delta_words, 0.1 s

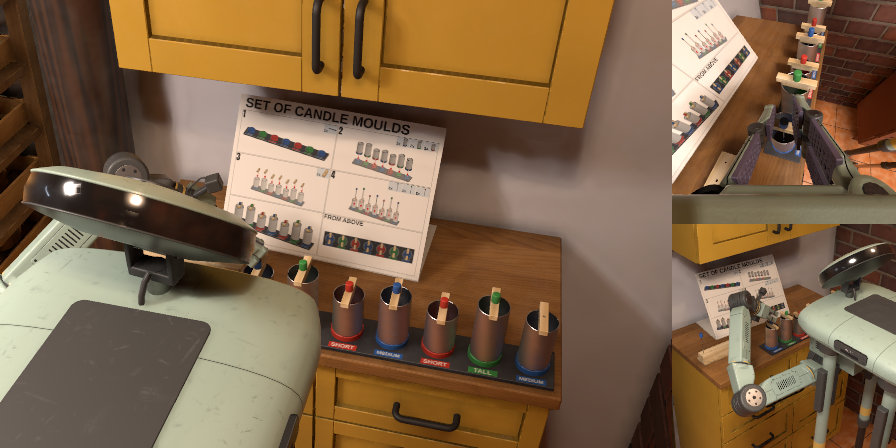R -120 851 1060, 80 60 3, 4 -1 -100, 22. Camera 1017, 2 60 80, 100 -3 0

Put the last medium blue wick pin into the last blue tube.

R left 20 up 13 away 12 ccw 1 tipright 1
